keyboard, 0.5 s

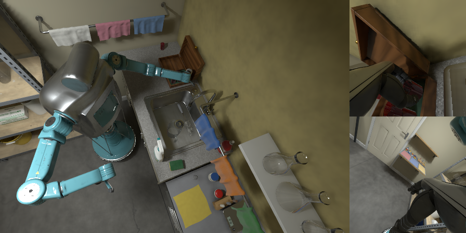R -288 1086 48, 0 100 0, -98 0 -21, 96, tips 15 -12 123, 21 106 124, 4 106 125. L 289 1217 926, -5 97 25, -39 21 -90, 34, tips 16 -20 124, 21 -70 126, 4 -69 125. Base. Camera 1278, 14 91 40, 99 -15 0

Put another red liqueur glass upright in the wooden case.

L> z3 thumb -1 18 4 index 0 -13 2 middle 0 -6 1
